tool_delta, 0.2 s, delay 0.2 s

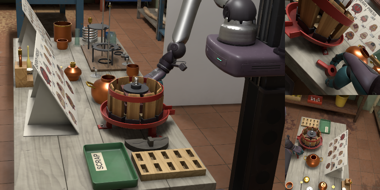R 78 782 1785, 1 100 0, -89 0 -46, 50, tips 15 14 125, 24 79 125, 6 80 125, -10 41 66, -21 39 60. Base. Camera 799, 2 39 92, 100 -6 0

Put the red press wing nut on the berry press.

R501502499500500500499t500500500i500501500m500500500r500500500l500500500 B500500500
